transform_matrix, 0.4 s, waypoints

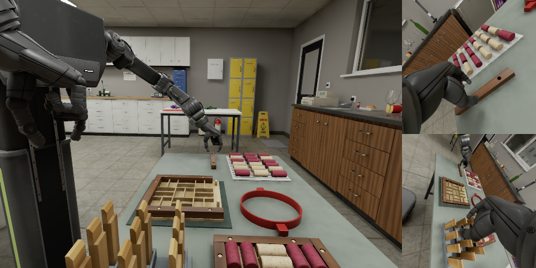R 452 -300 243, 0 0 -100, 34 94 0, 15, tips 12 20 104, 13 60 105, 5 36 62, -9 34 55, -18 32 50. L 477 334 54, 0 -1 -100, -94 -33 0, 18, tips 12 -18 104, 13 -61 105, 5 -36 62, -8 -34 56, -18 -33 50. Base. Camera 709 -477 301, -33 92 -21, 94 34 2
right matrix: -0.939 0.344 0.001 0.452 0.344 0.939 0.004 -0.300 0.001 0.004 -1.000 0.243; gripper: 0.015; thumb: 0.012 0.020 0.104; index: 0.013 0.060 0.105; middle: 0.005 0.036 0.062; ring: -0.009 0.034 0.055; little: -0.018 0.032 0.050
left matrix: 0.331 -0.944 0.004 0.477 -0.944 -0.331 -0.005 0.334 0.007 -0.002 -1.000 0.054; gripper: 0.018; thumb: 0.012 -0.018 0.104; index: 0.013 -0.061 0.105; middle: 0.005 -0.036 0.062; ring: -0.008 -0.034 0.056; little: -0.018 -0.033 0.050
base: 0.000 0.000 0.000

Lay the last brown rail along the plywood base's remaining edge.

right thumb: 0.013 0.020 0.104; little: -0.017 0.033 0.049
left matrix: 0.331 -0.944 0.004 0.476 -0.944 -0.331 -0.006 0.333 0.007 -0.002 -1.000 0.017; gripper: 0.009; thumb: 0.012 -0.026 0.104; index: 0.013 -0.053 0.105; middle: 0.005 -0.036 0.063; ring: -0.008 -0.034 0.055
